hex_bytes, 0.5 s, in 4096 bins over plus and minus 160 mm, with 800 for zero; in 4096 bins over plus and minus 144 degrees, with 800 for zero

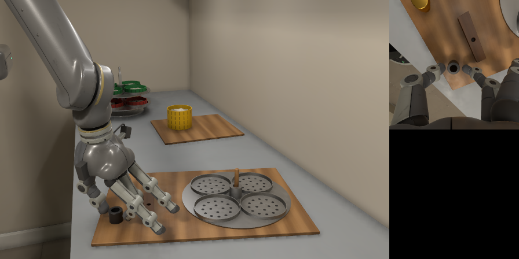R -171 394 619, 7 98 16, 92 0 -40, 39, tips 0 -32 176, 30 125 157, 0 30 178, -30 125 157. Base. Camera 434, 0 33 94, 100 1 0

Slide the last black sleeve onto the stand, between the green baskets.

7F8800814800800800D0480083B7F78008008008007BC7FF800800800800800800
